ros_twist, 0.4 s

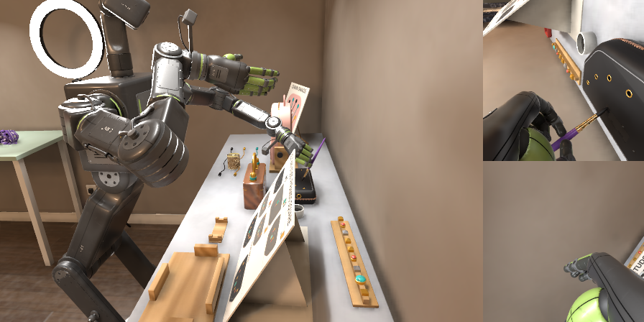R 411 -19 509, 45 89 -2, 82 -43 -38, 96, tips 15 -12 123, 21 106 124, 4 106 125, -13 107 122, -28 104 102. L 559 311 118, 82 3 -58, -6 100 -3, 0, tips 19 -34 107, 19 -54 108, 7 -45 63, -10 -43 56, -22 -42 51. Base. Camera 557 -863 577, -21 91 -35, 98 21 -5

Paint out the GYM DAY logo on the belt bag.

right_twist: {linear: {x: 0.000, y: 0.000, z: 0.000}, angular: {x: 0.00, y: 0.00, z: 0.00}}
right_gripper: {position: 0.096}
right_thumb: {thumb_x: 0.000, thumb_y: 0.000, thumb_z: 0.000}
right_index: {index_x: 0.000, index_y: 0.000, index_z: 0.000}
right_middle: {middle_x: 0.000, middle_y: 0.000, middle_z: 0.000}
right_ring: {ring_x: 0.000, ring_y: 0.000, ring_z: 0.000}
right_little: {little_x: 0.000, little_y: 0.000, little_z: 0.000}
left_twist: {linear: {x: 0.003, y: -0.033, z: 0.001}, angular: {x: 0.00, y: 0.00, z: 0.00}}
left_gripper: {position: 0.000}
left_thumb: {thumb_x: 0.000, thumb_y: 0.000, thumb_z: 0.000}
left_index: {index_x: 0.000, index_y: 0.000, index_z: 0.000}
left_middle: {middle_x: 0.000, middle_y: 0.000, middle_z: 0.000}
left_ring: {ring_x: 0.000, ring_y: 0.000, ring_z: 0.000}
left_little: {little_x: 0.000, little_y: 0.000, little_z: 0.000}
cmd_vel: {linear: {x: 0.000, y: 0.000}, angular: {z: 0.000}}
